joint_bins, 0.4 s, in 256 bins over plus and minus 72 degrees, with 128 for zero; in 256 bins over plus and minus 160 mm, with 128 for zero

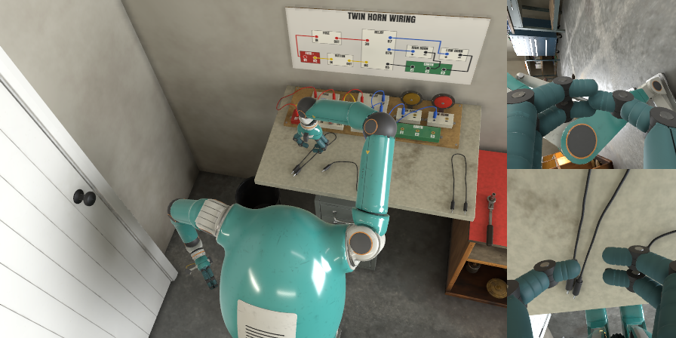R joints 155 36 -116 91 -49 65 -17, 489 27 922, 2 2 -100, -11 -99 -2, 20, tips 0 -19 129, 12 18 130, -12 18 130. L joints 45 56 -110 53 -23 70 0, 23 370 455, -68 -63 -38, 24 29 -92, 0, tips 0 6 129, 12 -3 130, -12 -3 130. Torso joints 361. Base. Camera -509 -291 2340, 50 29 -82, 29 -94 -16

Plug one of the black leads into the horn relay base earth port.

127 109 124 116 136 134 153 40 128 128 128 128 128 128 128 128 128 128 128 128 128 128 128 128 0 128 128 128 128 128 128 128 128 128 128 128 128 128
